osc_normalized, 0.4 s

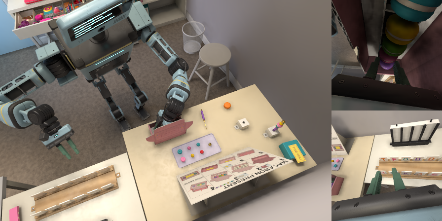R 531 -380 961, 73 1 -68, 0 -100 -2, 28. L 592 5 780, -5 -58 -81, 96 -25 12, 36. Base. Camera 983 -141 1752, -42 23 -87, 57 82 -6

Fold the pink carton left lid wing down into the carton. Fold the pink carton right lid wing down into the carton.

[0.000, 0.000, 0.000, 0.000, 0.000, 0.000, 0.49, 0.000, 0.000, 0.000, 0.000, 0.000, 0.000, 0.12, 0.000, 0.000, 0.000]
